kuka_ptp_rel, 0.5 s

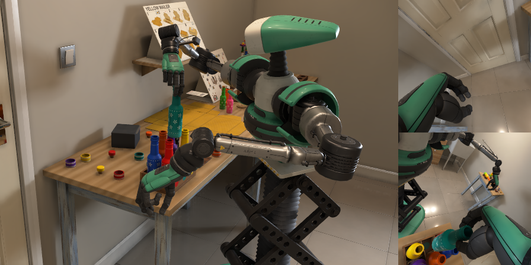R joints 96 75 -58 121 127 -85 -32, 348 -186 372, 1 -1 -100, 7 100 -1, 23, tips 15 27 124, 24 66 125, 6 64 125, -10 42 56, -22 41 51. L joints 94 77 -80 95 93 -59 -5, 552 380 242, 1 0 -100, -93 36 -1, 13, tips 15 -33 124, 24 -61 125, 6 -61 125, -10 -40 66, -21 -40 59. Torso joints 242. Base. Camera 777 1304 822, -31 -88 -36, -95 31 5

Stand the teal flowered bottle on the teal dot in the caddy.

R: PTP_REL {A1 -6.99, A2 4.20, A3 -2.53, A4 5.53, A5 -3.51, A6 6.69, A7 -4.38}
R: GRIP(8.3)
R: SET_thumb({thumb_x -1.0, thumb_y -0.8, thumb_z 0.0})
R: SET_ring({ring_x 0.2, ring_y 0.8, ring_z -0.9})
R: SET_little({little_x -0.6, little_y 1.5, little_z -0.3})
L: PTP_REL {A1 0.01, A2 0.15, A3 0.02, A4 0.11, A5 0.06, A6 0.02, A7 -0.04}
